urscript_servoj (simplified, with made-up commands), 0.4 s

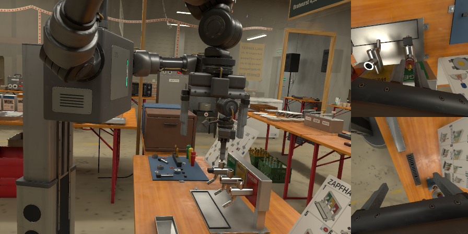R joints 140 47 -134 122 -70 25 -124, 437 -361 1170, 0 0 -100, 99 17 0, 110. L joints 96 31 -115 101 -67 1 153, 515 242 955, 0 0 -100, 11 99 0, 22. Torso joints 824. Base. Camera 409 -989 1287, -8 99 -15, 99 9 7
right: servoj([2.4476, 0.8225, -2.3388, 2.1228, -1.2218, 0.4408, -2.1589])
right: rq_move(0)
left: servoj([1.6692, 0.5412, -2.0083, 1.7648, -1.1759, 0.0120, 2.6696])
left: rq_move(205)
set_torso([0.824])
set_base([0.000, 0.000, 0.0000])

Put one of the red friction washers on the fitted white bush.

left: servoj([1.6422, 0.5384, -2.0131, 1.7498, -1.1616, -0.0078, 2.6578])
left: rq_move(177)
set_base([0.000, 0.000, -0.0003])
